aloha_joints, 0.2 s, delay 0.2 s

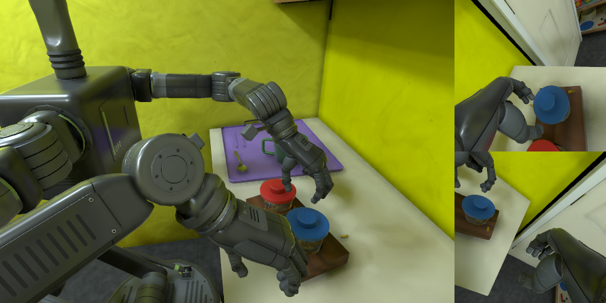R joints 96 89 -82 130 -107 71 -136, 392 -352 208, 0 0 -100, 100 0 0, 40, tips 15 19 124, 21 75 125, 5 74 125, -12 74 122, -27 77 109. L joints 87 6 -81 83 59 -69 42, 516 -131 161, 0 0 -100, -79 61 0, 49, tips 16 -14 124, 23 -77 125, 7 -77 125, -10 -41 59, -22 -40 53. Torso joints 274. Base. Camera 364 -582 541, -3 87 -50, 100 -1 -8
[1.517, 0.098, -1.413, 1.452, 1.023, -1.200, 0.738, 0.51, 0.016, -0.014, 0.124, 0.023, -0.077, 0.125, 0.007, -0.077, 0.125, -0.010, -0.041, 0.059, -0.022, -0.040, 0.053, 1.680, 1.546, -1.423, 2.273, -1.875, 1.247, -2.370, 0.42, 0.015, 0.019, 0.124, 0.021, 0.075, 0.125, 0.005, 0.074, 0.125, -0.012, 0.074, 0.122, -0.027, 0.077, 0.109, 0.274, 0.000, 0.000, 0.000]

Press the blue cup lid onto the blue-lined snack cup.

[1.532, 0.386, -1.357, 1.736, 1.105, -1.255, 0.710, 0.59, 0.015, -0.011, 0.124, 0.024, -0.082, 0.125, 0.007, -0.082, 0.125, -0.010, -0.039, 0.064, -0.021, -0.039, 0.058, 1.679, 1.548, -1.424, 2.271, -1.874, 1.245, -2.373, 0.42, 0.015, 0.019, 0.124, 0.021, 0.075, 0.125, 0.005, 0.074, 0.125, -0.012, 0.074, 0.122, -0.027, 0.077, 0.109, 0.274, 0.000, 0.000, 0.000]
